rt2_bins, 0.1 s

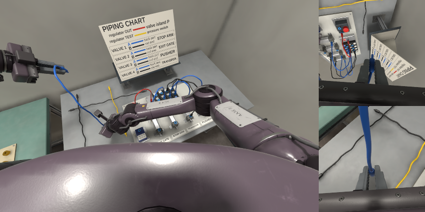R 314 303 953, 20 65 -74, 94 -35 -6, 11. L 454 391 1235, 49 -50 -72, 87 36 34, 11. Base. Head 0 62. Camera 119 5 1565, 47 0 -88, 0 -100 0

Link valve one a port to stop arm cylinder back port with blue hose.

0 129 126 132 128 128 127 255 128 128 128 128 128 128 255 128 128 128 128 128
